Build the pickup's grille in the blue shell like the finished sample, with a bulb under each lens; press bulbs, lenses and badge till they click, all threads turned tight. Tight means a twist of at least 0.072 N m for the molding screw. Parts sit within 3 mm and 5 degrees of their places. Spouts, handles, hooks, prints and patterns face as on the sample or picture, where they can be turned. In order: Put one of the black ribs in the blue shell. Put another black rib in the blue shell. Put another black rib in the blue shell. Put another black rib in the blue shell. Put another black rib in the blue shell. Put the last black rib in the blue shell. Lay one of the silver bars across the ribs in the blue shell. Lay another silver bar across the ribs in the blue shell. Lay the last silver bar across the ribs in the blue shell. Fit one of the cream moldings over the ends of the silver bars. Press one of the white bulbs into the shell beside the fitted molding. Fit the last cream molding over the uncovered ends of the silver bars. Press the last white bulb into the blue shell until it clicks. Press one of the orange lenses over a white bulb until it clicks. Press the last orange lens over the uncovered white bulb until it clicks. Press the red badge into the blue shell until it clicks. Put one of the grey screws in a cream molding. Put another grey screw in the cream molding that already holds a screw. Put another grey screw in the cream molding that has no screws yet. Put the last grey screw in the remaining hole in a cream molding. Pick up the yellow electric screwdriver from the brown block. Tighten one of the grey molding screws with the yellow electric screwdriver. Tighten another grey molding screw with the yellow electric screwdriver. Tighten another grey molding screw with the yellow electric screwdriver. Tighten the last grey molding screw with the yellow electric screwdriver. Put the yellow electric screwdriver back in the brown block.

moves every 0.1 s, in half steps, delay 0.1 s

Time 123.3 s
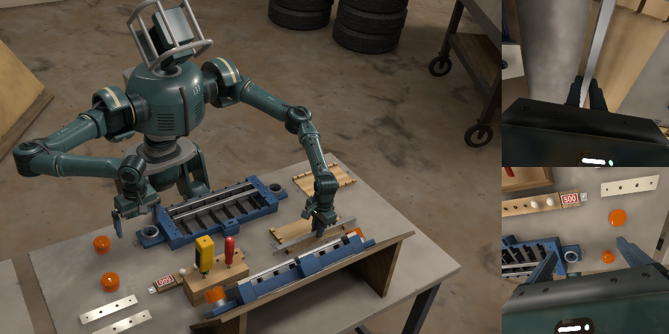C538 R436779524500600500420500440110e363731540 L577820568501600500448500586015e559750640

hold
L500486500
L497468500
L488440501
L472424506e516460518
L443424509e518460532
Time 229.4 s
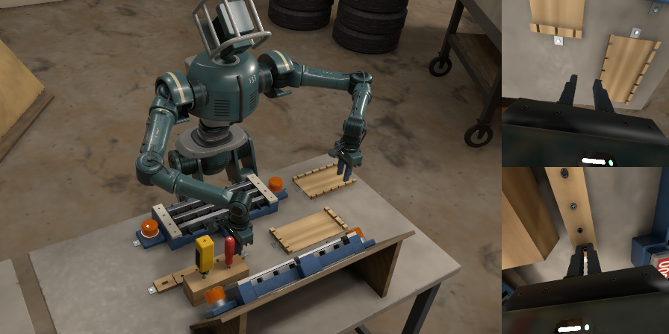C538 R509822543499600500448500585008e439756567 L602796619500600500458500591030e620739693

R501446509
R502428523
R507424547
R509434570
R512448588
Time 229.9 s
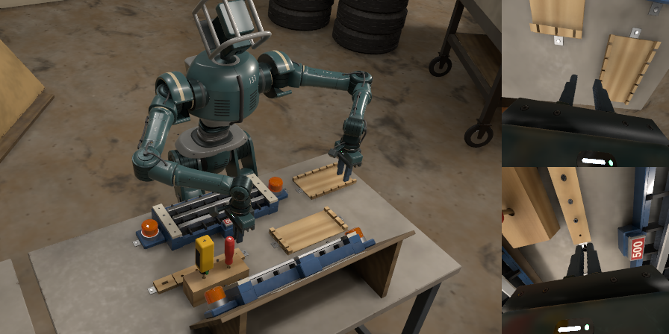C538 R510808548499600499448500586008e438751566 L602796619500600500458500591030e620739693

R513460597
R514474601501500502500
R513482604e523494498
R515486605e530494498
R515490605
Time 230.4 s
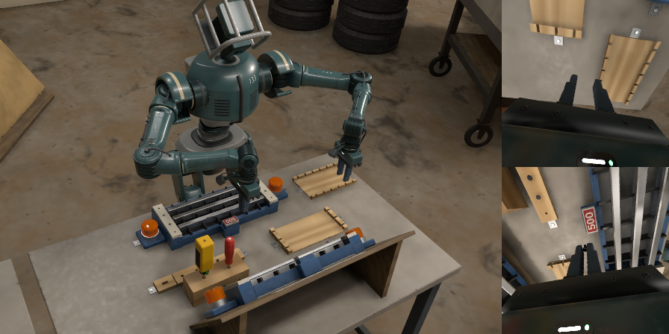C538 R513798573499600499448500586008e440748566 L602796619500600500458500591030e620739693

R515494605 L500502500
R516496604
R515500605
R513500604
R513502604
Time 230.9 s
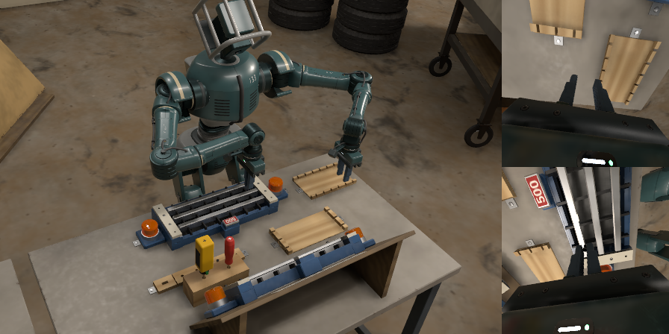C538 R518796604499600499448500586008e457749567 L602796619500600500458500591030e620739693

R515506603
R515516595
R511524581
R506528550
R502526520
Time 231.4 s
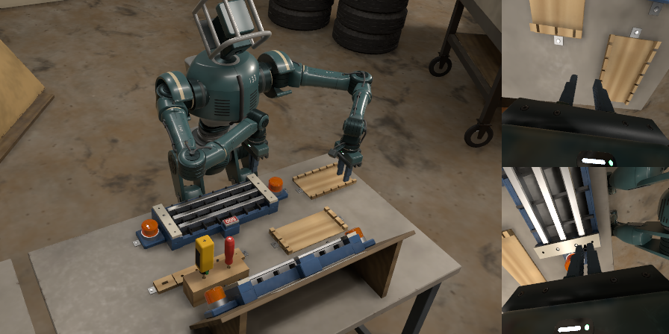C538 R522800628499600499448500586008e475754572 L602796619500600500458500591030e620739693

R501518504
hold
R502502499
hold
hold
